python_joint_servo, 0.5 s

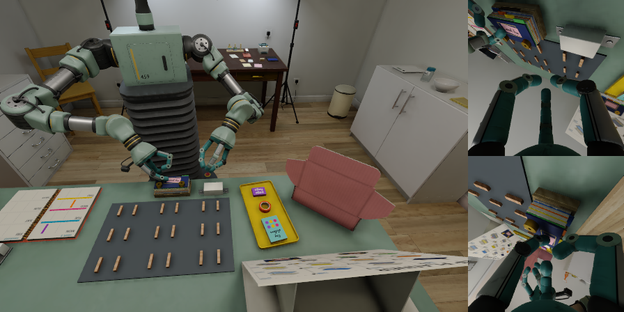R joints 76 33 -101 115 49 -53 -32, 516 4 58, 47 54 -70, -82 56 -12, 10, tips 0 -1 147, 16 10 109, -16 10 109. L joints 31 36 -20 112 87 -85 -11, 560 159 119, 52 -60 -60, -7 67 -74, 18, tips 0 17 146, 15 -9 146, -15 -9 147. Torso joints 352. Base. Camera 1114 117 627, -75 18 -64, 23 97 1
right.servo_j([1.326, 0.575, -1.756, 2.011, 0.862, -0.932, -0.553])
right.gripper.move(0.010)
right.move_thumb(0.000, -0.001, 0.147)
right.move_index(0.016, 0.010, 0.109)
right.move_middle(-0.016, 0.010, 0.109)
left.servo_j([0.545, 0.624, -0.356, 1.951, 1.523, -1.479, -0.189])
left.gripper.move(0.018)
left.move_thumb(0.000, 0.017, 0.146)
left.move_index(0.015, -0.009, 0.146)
left.move_middle(-0.015, -0.009, 0.147)
torso.move(0.352)
base.move(0.000, 0.000, 0.000)

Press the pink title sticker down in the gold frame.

right.servo_j([1.344, 0.455, -1.740, 1.961, 0.899, -1.004, -0.490])
right.move_thumb(0.000, 0.000, 0.147)
right.move_index(0.016, 0.009, 0.109)
right.move_middle(-0.017, 0.010, 0.108)
left.servo_j([0.544, 0.624, -0.356, 1.952, 1.523, -1.479, -0.188])
left.move_index(0.015, -0.008, 0.146)
left.move_middle(-0.014, -0.008, 0.147)
